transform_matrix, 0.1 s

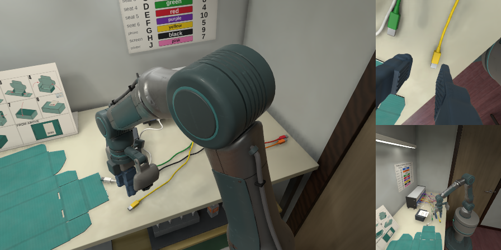R 362 261 81, -16 2 -99, -83 -54 13, 38. Base. Camera -94 175 724, 73 -15 -67, -22 -97 -2
matrix: 0.531 -0.832 -0.162 0.362 -0.841 -0.540 0.020 0.261 -0.104 0.126 -0.987 0.081; gripper: 0.038
base: 0.000 0.000 0.000

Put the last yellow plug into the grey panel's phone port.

matrix: 0.571 -0.806 -0.156 0.357 -0.814 -0.581 0.021 0.266 -0.107 0.116 -0.987 0.069
